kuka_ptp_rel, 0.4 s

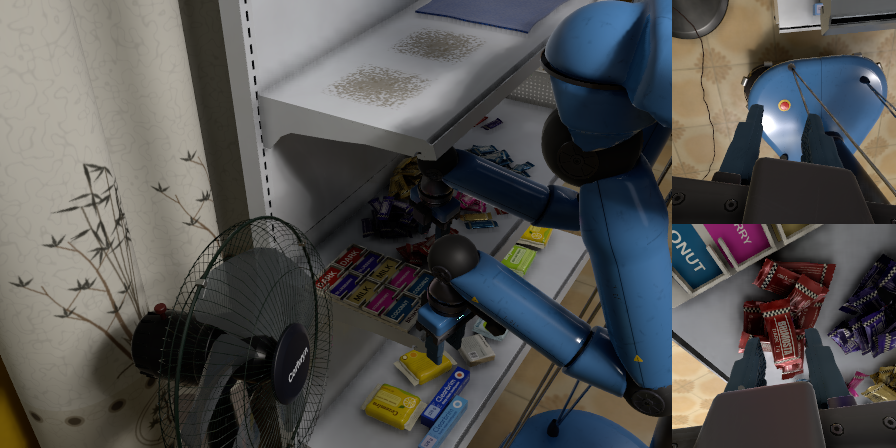R joints -28 6 109 -19 -114 -56, 448 -94 779, 15 -25 -96, 95 -22 21, 37. L joints 3 -28 142 9 -109 -15, 268 195 784, 10 -14 -99, -26 -96 11, 36. Torso joints 581. Base. Camera -126 999 1669, 49 -65 -57, -82 -57 -5

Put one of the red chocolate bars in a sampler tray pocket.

R: PTP_REL {A1 0.23, A2 0.56, A3 -4.11, A4 -0.81, A5 0.77, A6 0.29}
L: PTP_REL {A1 -0.04, A2 -0.05, A3 0.05, A4 -0.01, A5 0.03, A6 0.03}
